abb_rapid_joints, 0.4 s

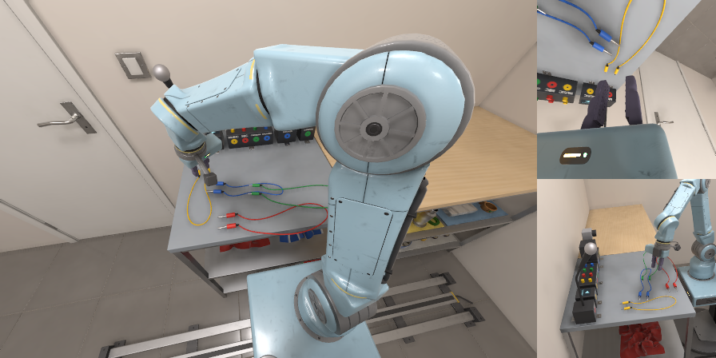R joints -11 9 36 106 -26 61 -6, 396 304 175, 20 16 -97, -65 76 -1, 25. Torso joints 430. Camera 17 170 535, 65 -12 -75, -18 -98 0
MoveAbsJ [-10.8,9.4,36.2,106.3,-25.7,60.6,-5.8], vmax, fine, tool0;
g_MoveTo 25.1;
Set_torso [429.9];

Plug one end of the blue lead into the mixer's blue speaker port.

MoveAbsJ [-1.4,13.8,39.0,114.0,-15.0,41.3,-25.7], vmax, fine, tool0;
